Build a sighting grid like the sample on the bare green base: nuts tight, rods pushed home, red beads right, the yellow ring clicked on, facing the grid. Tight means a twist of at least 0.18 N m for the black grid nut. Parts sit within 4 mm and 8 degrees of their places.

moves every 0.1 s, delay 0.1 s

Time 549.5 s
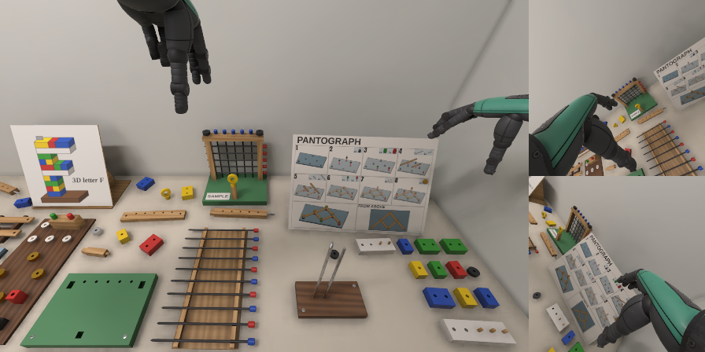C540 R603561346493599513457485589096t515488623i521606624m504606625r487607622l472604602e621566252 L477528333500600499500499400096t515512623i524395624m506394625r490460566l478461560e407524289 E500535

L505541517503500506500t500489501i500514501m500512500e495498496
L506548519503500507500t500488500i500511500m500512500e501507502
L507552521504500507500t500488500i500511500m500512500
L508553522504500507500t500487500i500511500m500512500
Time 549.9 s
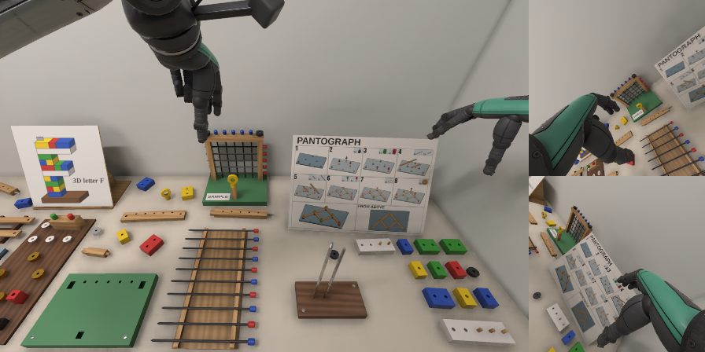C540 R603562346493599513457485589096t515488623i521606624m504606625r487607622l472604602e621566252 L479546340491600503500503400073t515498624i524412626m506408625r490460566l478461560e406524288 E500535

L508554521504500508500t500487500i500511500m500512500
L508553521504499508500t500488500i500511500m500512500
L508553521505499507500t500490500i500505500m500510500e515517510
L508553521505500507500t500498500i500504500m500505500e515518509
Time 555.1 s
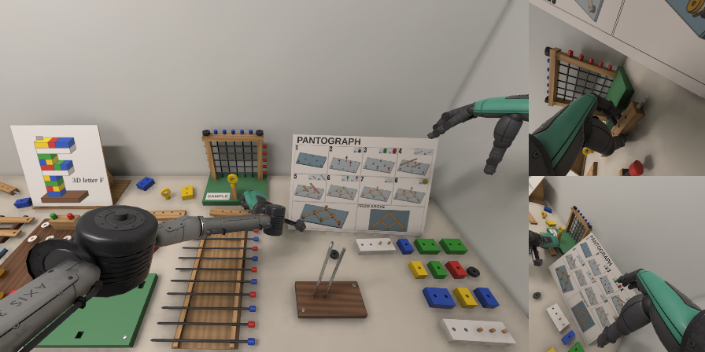C540 R603561346493599513457485589096t515488623i521606624m504606625r487607622l472604602e621566252 L490645375451584523495524403021t514472624i523435626m506436625r490460562l479461556e452568294 E500535

L500485500t500494499m500501500r500500497l500499498
L500485500r500499498e494490505
L500487499i500504499
L500490500r500498499l500499499
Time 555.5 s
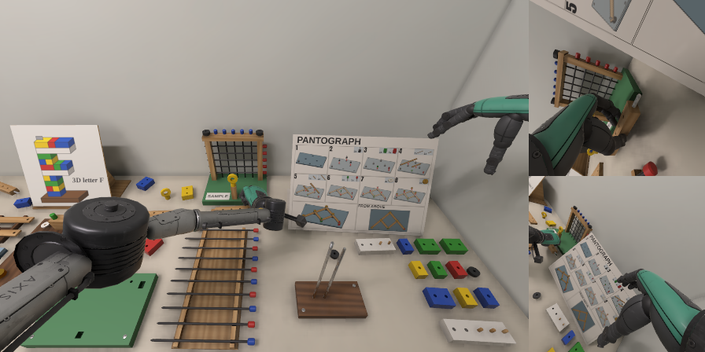C540 R603561346493599513457485589096t515488623i521606624m504606625r487607622l472604602e621566252 L490639375451584523495524403021t514472624i523435625m506437625r490460559l479460553e449566296 E500535

L500493500
hold
L500498500
L500499500
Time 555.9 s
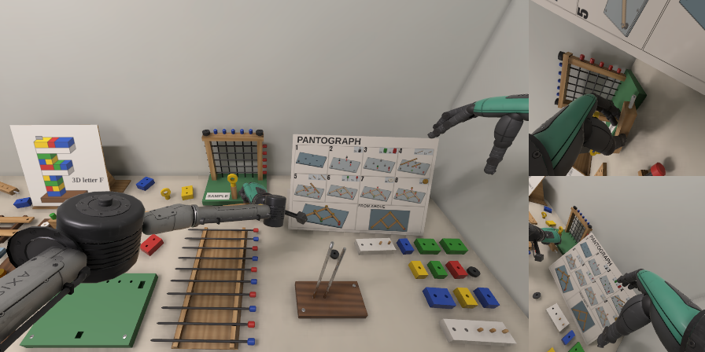C540 R603561346493599513457485589096t515488623i521606624m504606625r487607622l472604602e621566252 L490637375451584523495524403021t514472624i524435625m506437625r490458558l479459553e448564296 E500535

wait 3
L500505495
L500511492
L500515491
L500514493
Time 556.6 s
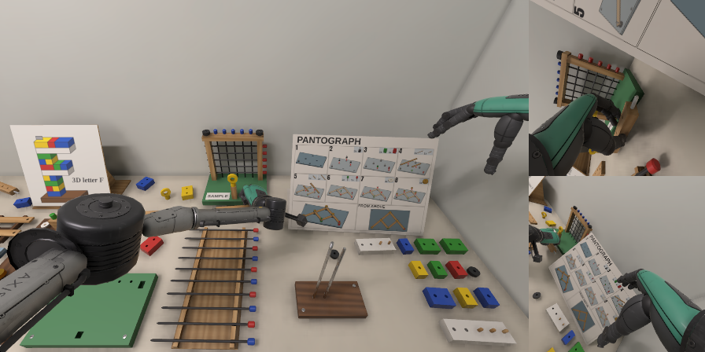C540 R603561346493599513457485589096t515488623i521606624m504606625r487607622l472604602e621566252 L490639373451584523495524403021t514472624i524435625m506437625r490458558l479459553e448565296 E500535

L500513495
L499510498
L499506499
L500503500
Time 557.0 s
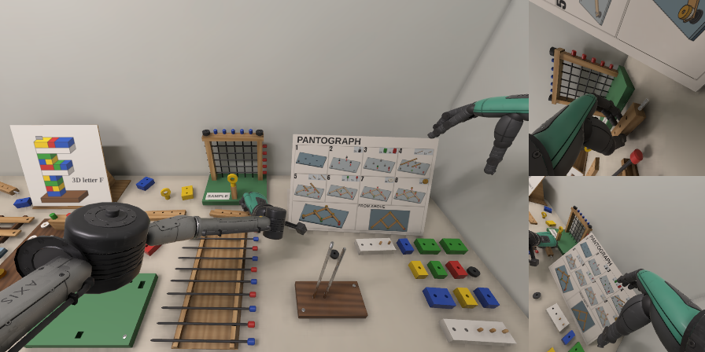C540 R603561346493599513457485589096t515488623i521606624m504606625r487607622l472604602e621566252 L490644371451584523495524403021t514472624i524435625m506436625r490458558l479459553e449568295 E500535

hold
Lt500493498i499504499
Lt500492498m500502500r499499499
Li499505499r499499498l500499499
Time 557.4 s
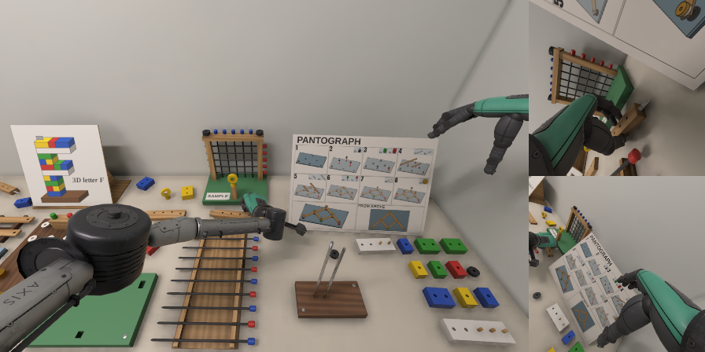C540 R603561346493599513457485589096t515488623i521606624m504606625r487607622l472604602e621566252 L490644372450584523495524403021t514472624i524436625m506436625r490458558l479459553e449568295 E500535

hold
hold
L500501499t501496499i500502499m500501500
L500500499t501500500i500500499m500500499r500500501l500501501
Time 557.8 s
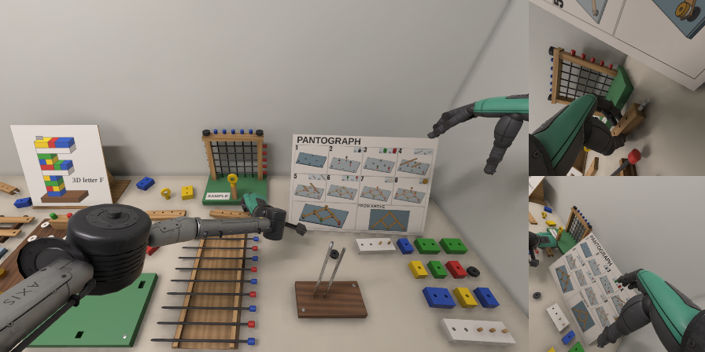C540 R603561346493599513457485589096t515488623i521606624m504606625r487607622l472604602e621566252 L490644372450584523495524403021t513472624i524436626m506436625r490457557l478458552e449568295 E500535

Lt500501500i500499500m500499500
L499499500t500502500i500498500m500498500
L499495500498501498500t500502500i500498500m500497500
L498491501496502497500t500503500i500497500m500496500
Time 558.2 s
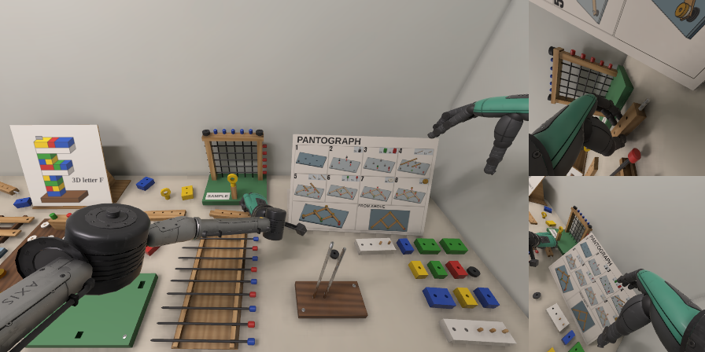C540 R603561346493599513457485589096t515488623i521606624m504606625r487607622l472604602e621566252 L490644371451584523495524403024t513473624i524434625m506435625r490457558l478459552e449568295 E500535

L498490501494502495500t501504500i500495500m500494500r500501502l501501502
L498492501493503495500t501504500m500495501r500502504l501501504
L498494501493503494500r500501503e486490503
L498495501493504494500t501501500l500500503
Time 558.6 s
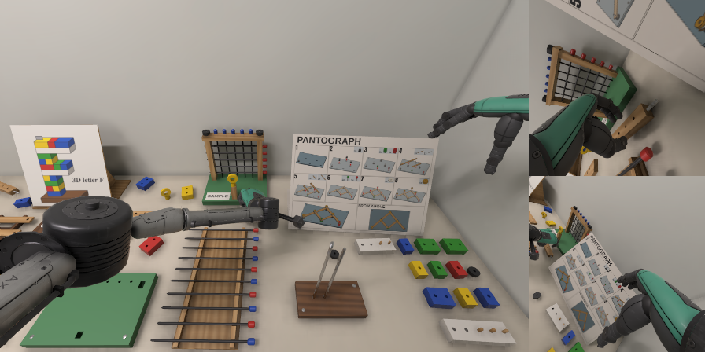C540 R603561346493599513457485589096t515488623i521606624m504606625r487607622l472604602e621566252 L489641371457589517493516402034t514478624i524429625m506429625r490459561l478460555e444565296 E500535

L498495501494504494500r500500502l500500502
L498496500493503494500
L498496500493503494500r500500502l500500502
L498496501493504494500r500500502
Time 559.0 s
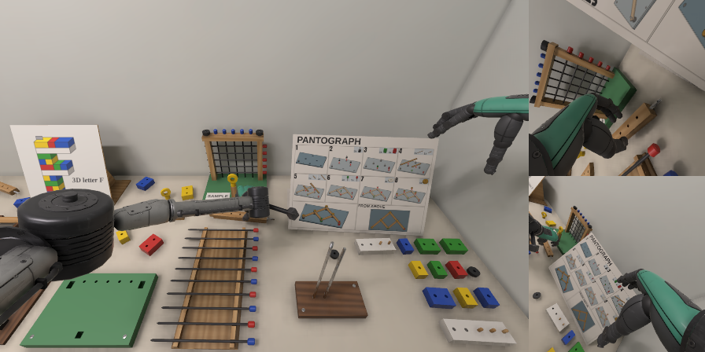C540 R603561346493599513457485589096t515488623i521606624m504606625r487607622l472604602e621566252 L489640371466593510489507401035t514478624i524428625m506429625r490459563l478460558e438562296 E500535

L498496501494503495500r500500502l501500501
L499497501495502496500
L499497501497502497500r500500501l501501501
L499498500498501498500r500501501
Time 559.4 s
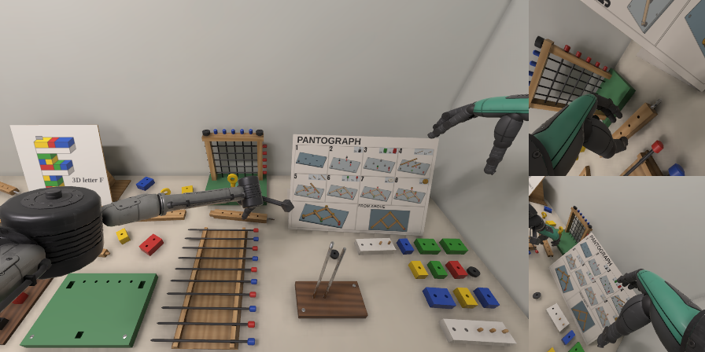C540 R603561346493599513457485589096t515488623i521606624m504606625r487607622l472604602e621566252 L488638372472596504485500401035t515478624i524428625m506429625r490459565l479460559e435561296 E500535

hold
hold
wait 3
L501503500500499499500
L502506501500498499500
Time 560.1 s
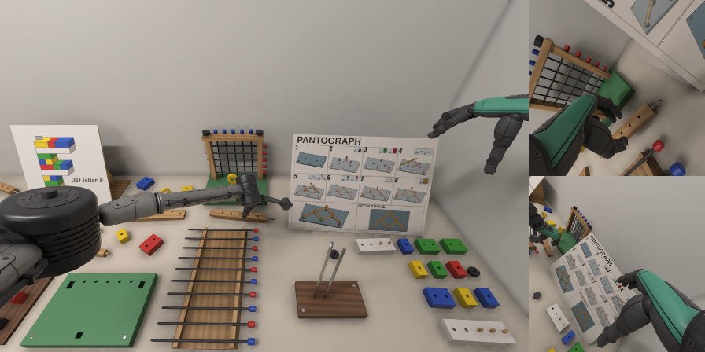C540 R603561346493599513457485589096t515488623i521606624m504606625r487607622l472604602e621566252 L488638372473596503485499401035t515478624i524428625m506429625r490460566l479461560e434561296 E500535

L502509501500498499500
L501511500
L500512499
L500511499
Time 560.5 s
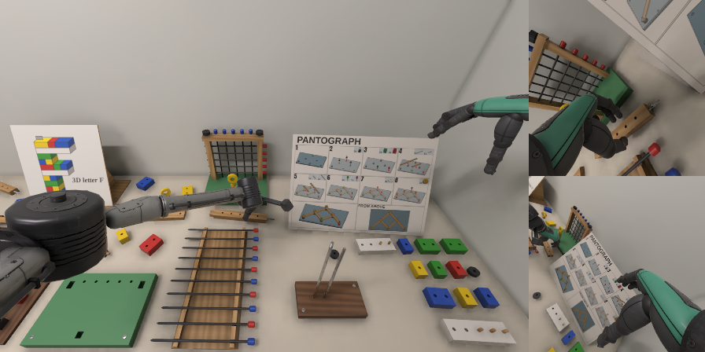C540 R603561346493599513457485589096t515488623i521606624m504606625r487607622l472604602e621566252 L489641372475597503487499401035t515478624i524428625m506429625r490460566l479461560e436562296 E500535

L500507500
L500504500
hold
hold
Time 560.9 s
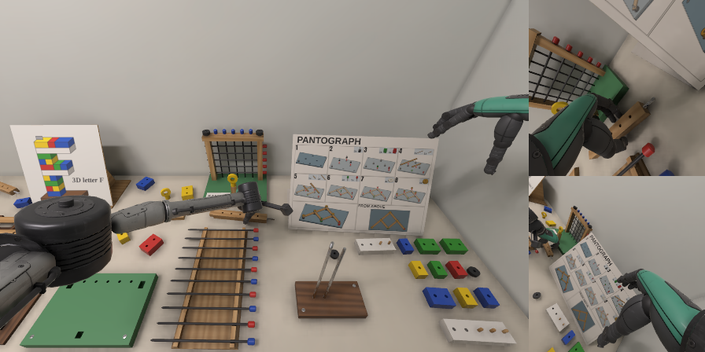C540 R603561346493599513457485589096t515488623i521606624m504606625r487607622l472604602e621566252 L489645372475597503487499401035t515478624i524428625m506429625r490460566l479461560e437564295 E500535

L500500500
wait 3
Lt500496500i500505500m500505500
hold
Lt500496500i500505500m500505500
Lt500496500i500506500m500505500
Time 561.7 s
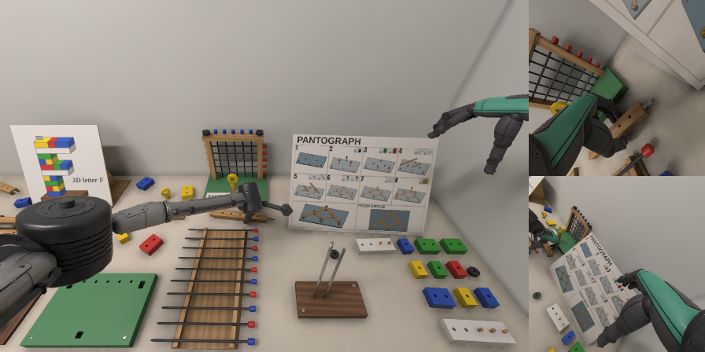C540 R603561346493599513457485589096t515488623i521606624m504606625r487607622l472604602e621566252 L489645372475597503487499401029t515476624i524432625m506432625r490460566l479461560e437564295 E500535

Li500505500m500505500
Lt500499500i500506500m500505500
Lt501497499i499501499m500501499
Lt501492498i499502499m500502498r500500498l500500498
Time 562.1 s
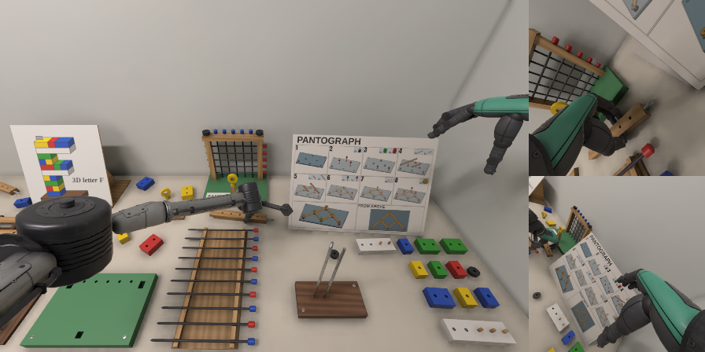C540 R603561346493599513457485589096t515488623i521606624m504606625r487607622l472604602e621566252 L489645372475597503487499401023t515475625i524437626m506436626r490460566l479461560e437564295 E500535

L500498500t501489498i499502499m500502498r500500497l501500497
L500494500i499504499m500504499
L500490500r500500497l501499497
L500486500t501493498r500500497
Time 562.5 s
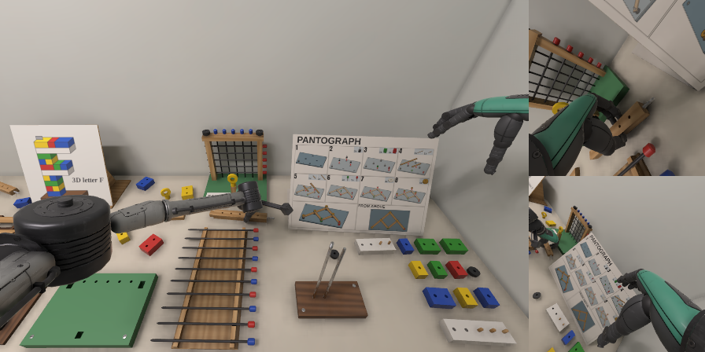C540 R603561346493599513457485589096t515488623i521606624m504606625r487607622l472604602e621566252 L489644372475597503487499401022t515472624i524435626m506435626r490460563l479461557e437564295 E500535

L500485500i500505499m500505498l500500498e495490503
L500485500r500500497l500500498
L500489500
L500492500t500492498r500499497l500499498
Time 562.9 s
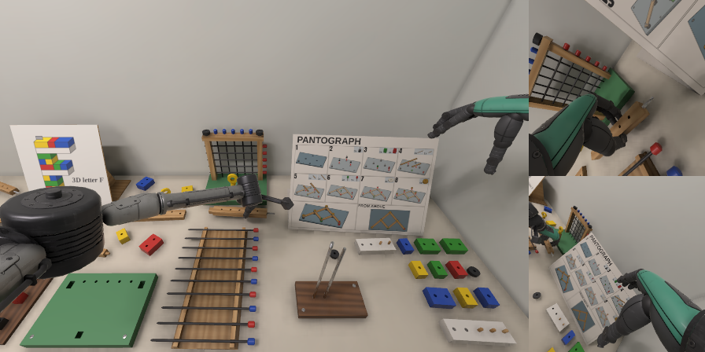C540 R603561346493599513457485589096t515488623i521606624m504606625r487607622l472604602e621566252 L489638372475597503487499401022t515473624i524436626m506436625r490460560l479461554e435561296 E500535

L500495500
L500496499
Lr500499499l500499498
L500499500
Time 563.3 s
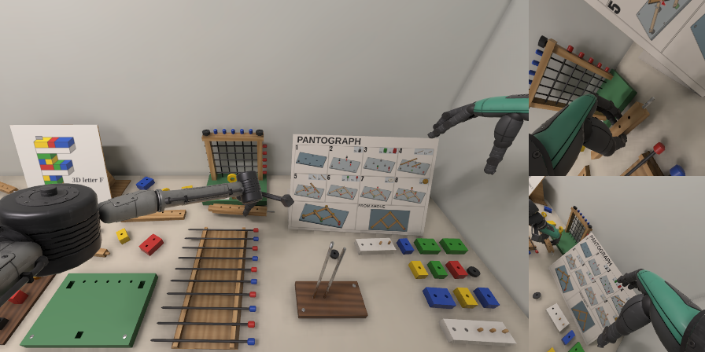C540 R603561346493599513457485589096t515488623i521606624m504606625r487607622l472604602e621566252 L489636372475597503487499401022t515473624i524436626m506436625r490459557l478460553e434560297 E500535

hold
Lr500499499l500499499
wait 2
Le499505498
Le498514494
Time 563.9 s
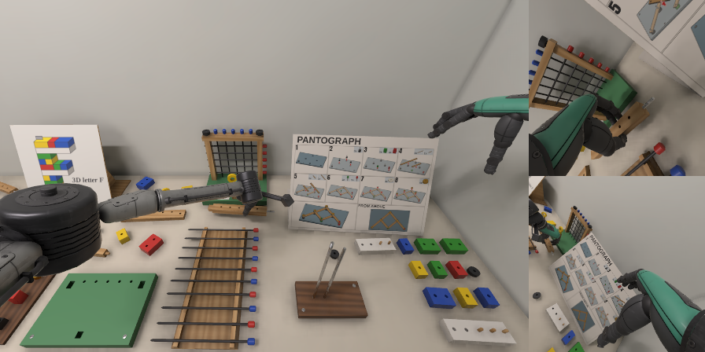C540 R603561346493599513457485589096t515488623i521606624m504606625r487607622l472604602e621566252 L489636372475597503487499401022t515473624i524436626m506436625r490458556l478458551e434560297 E500535

Le499522490
Le500524489
Le502524488
Le503524488
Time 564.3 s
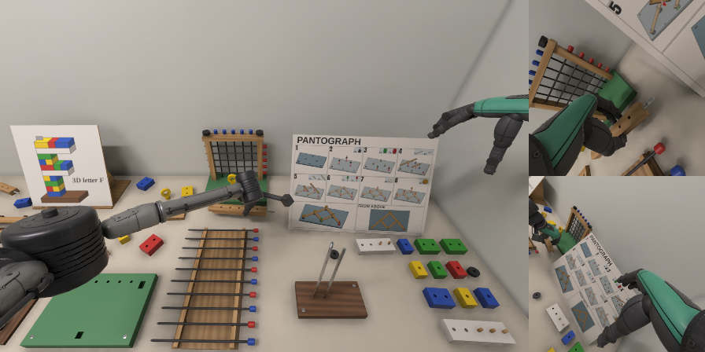C540 R603561346493599513457485589096t515488623i521606624m504606625r487607622l472604602e621566252 L489636372475597502487499401022t515473624i524436626m506436625r490458556l478458551e434567293 E500535

Le505523487
Le507522487
hold
L500500499e503508495
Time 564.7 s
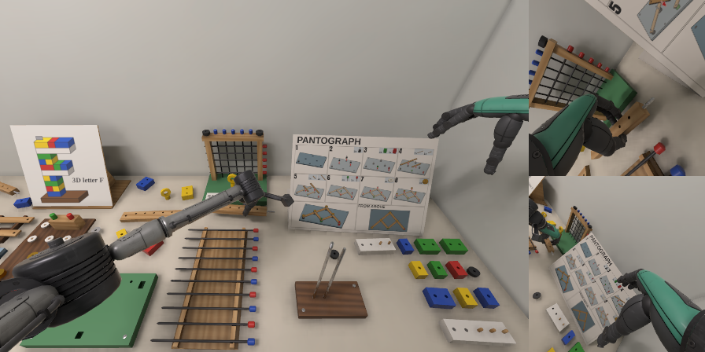C540 R603561346493599513457485589096t515488623i521606624m504606625r487607622l472604602e621566252 L489636372475597502487499401022t515473624i524436626m506436625r490458556l478458551e436577288 E500535

hold
hold
hold
L491490497500500495500
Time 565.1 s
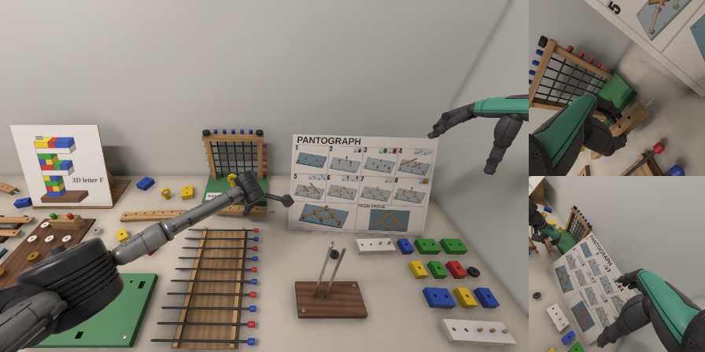C540 R603561346493599513457485589096t515488623i521606624m504606625r487607622l472604602e621566252 L489636372475597503487499401022t515473624i524436626m506436625r490458556l478458551e437579287 E500535

L482479493500499490500
L473470490499499485500
L469465489499499482500
L467463488498498480500
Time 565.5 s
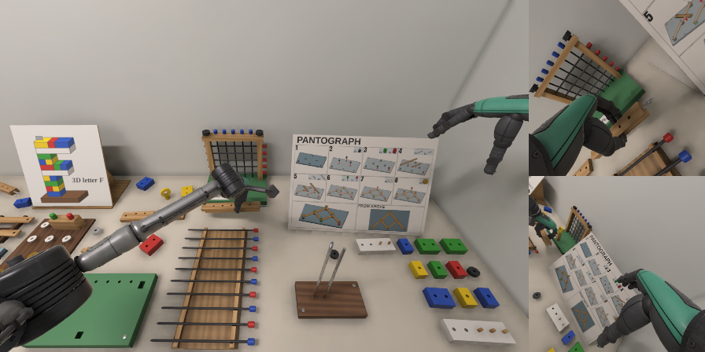C540 R603561346493599513457485589096t515488623i521606624m504606625r487607622l472604602e621566252 L482628369490599502488501401022t515473624i524436626m506436625r490458556l478458551e426579284 E500535

L467462488498498480500e454491478
L468464487498499480500e457489476
L467467485499499480500e459489473
L467471483498499480500e462489469
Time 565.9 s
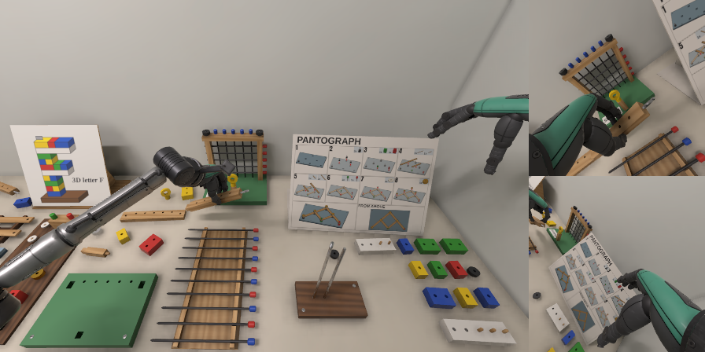C540 R603561346493599513457485589096t515488623i521606624m504606625r487607622l472604602e621566252 L470613364518598501490502400022t515473624i524436626m506436625r490458556l478458551e407576275 E500535

L467474481498499480500e464487467
L467477479498499480500
L467482476498498480500
L467487474498498479500
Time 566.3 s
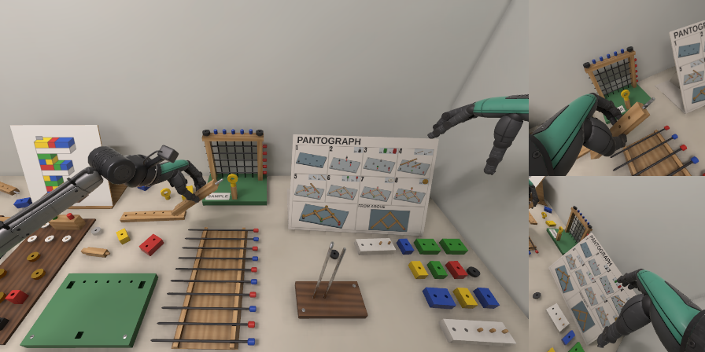C540 R603561346493599513457485589096t515488623i521606624m504606625r487607622l472604602e621566252 L458603356544590499493503400022t515473624i524436626m506436625r490458556l478458551e392571261 E500535

L468491472498499479500
L468495469499499480500
L469498468499499481500
L474501472499499484500
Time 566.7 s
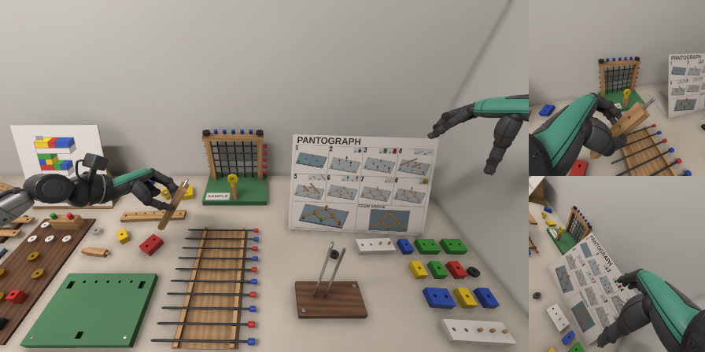C540 R603561346493599513457485589096t515488623i521606624m504606625r487607622l472604602e621566252 L445599344567574499496503400022t514473624i524436626m506436625r490458556l478458551e381561244 E500535

L480503478499499487500e491475479
L484504481498500489500t502491499m500504499r499499500e495483485
L485504481498500489500e498497480
L481506475499500486500e506526467
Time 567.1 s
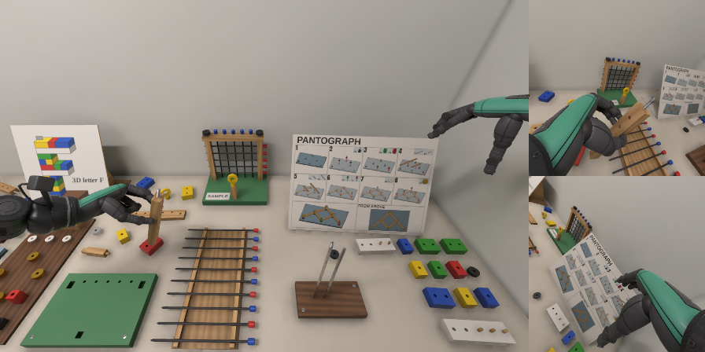C540 R603561346493599513457485589096t515488623i521606624m504606625r487607622l472604602e621566252 L438599335579561499498502400022t515473624i524436626m506436626r490457556l478458551e376550234 E500535

L474509467499499483500e514544455
L469509463499498482500
L470511462498499482500
L479514471499500486500
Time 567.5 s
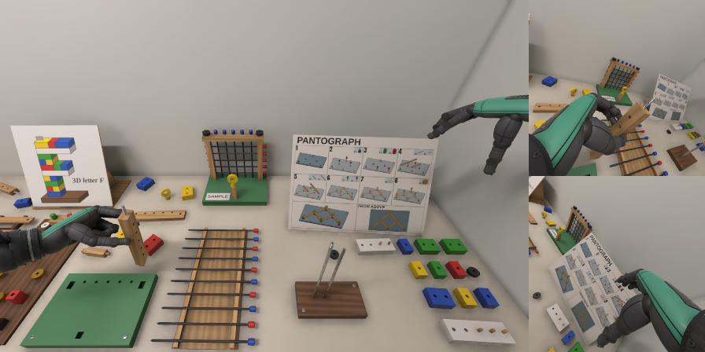C540 R603561346493599513457485589096t515488623i521606624m504606625r487607622l472604602e621566252 L428602322591542501500501400022t515473625i524436626m506436626r489457556l478458551e381563218 E500535

L489518484499500491500e516525488
L496515494e512520497
L499510498e507512500
L499504499e502503501
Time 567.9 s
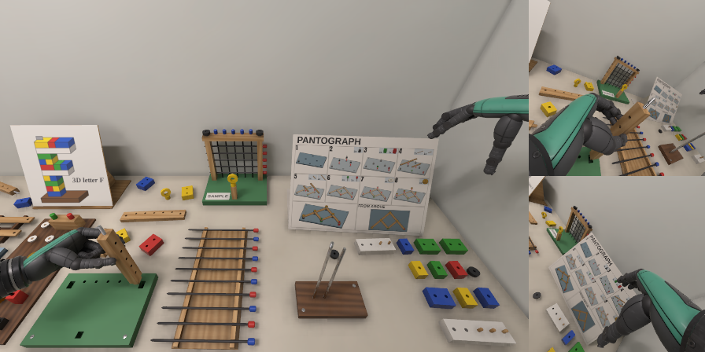C540 R603561346493599513457485589096t515488623i521606624m504606625r487607622l472604602e621566252 L423607315595531501501500400022t515473625i524436626m506436626r489457556l478458551e387573210 E500535

L500502499500500499500e500500501
Le500500501
hold
L500500500
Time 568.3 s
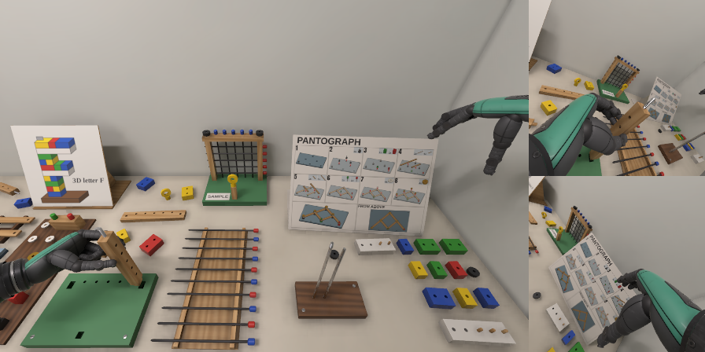C540 R603561346493599513457485589096t515488623i521606624m504606625r487607622l472604602e621566252 L423609315595530501501500400022t515473625i524436626m506436626r489457556l478458551e388574211 E500535

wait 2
L500500500
L500501500
L500502500500501499500
L500503499
L500503499500501499500
